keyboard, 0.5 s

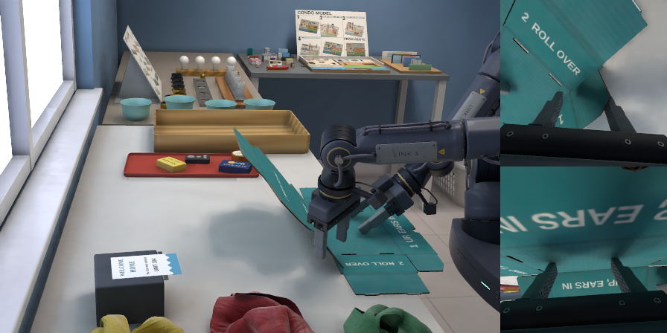R 272 578 1327, -75 65 -10, 13 0 -99, 80. L 185 549 1138, 4 97 23, -66 20 -72, 61. Base. Camera 596, 1 33 94, 100 -4 0

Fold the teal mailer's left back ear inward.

L> d22 r21 w19 k7 q17 l5 x13
